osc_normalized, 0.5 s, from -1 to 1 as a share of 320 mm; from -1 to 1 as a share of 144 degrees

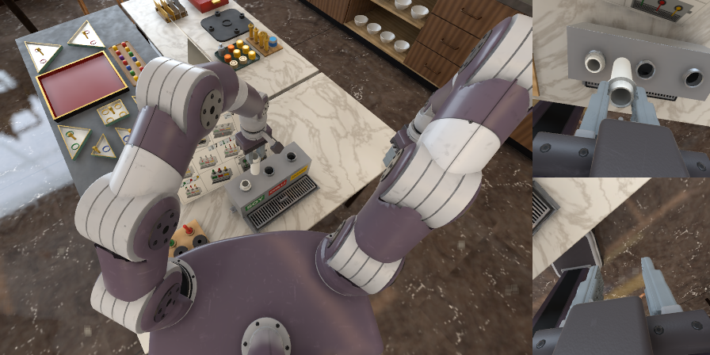R 331 -458 1069, -1 0 -100, 1 -100 0, 48. L 426 -37 1044, 0 2 -100, 46 -89 -2, 30. Base. Camera 6 -13 1696, 46 -7 -89, -15 -99 0

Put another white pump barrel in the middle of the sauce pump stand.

[0.000, 0.000, 0.000, 0.000, 0.000, 0.000, -0.03, 0.045, -0.144, -0.049, 0.000, 0.000, 0.000, 0.49, 0.000, 0.000, 0.000]
